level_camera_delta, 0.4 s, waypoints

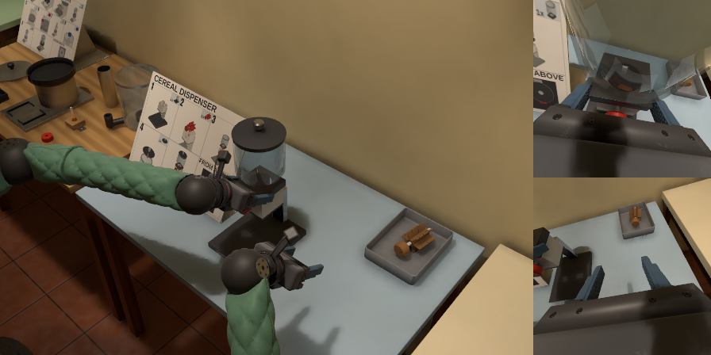R 59 912 789, 55 56 61, 74 0 -67, 66. L -51 927 1036, 58 50 64, 74 0 -67, 90. Base. Camera 1117, -1 65 76, 100 2 0

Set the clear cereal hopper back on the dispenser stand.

R500500500 L500500500500500500520 B500500500
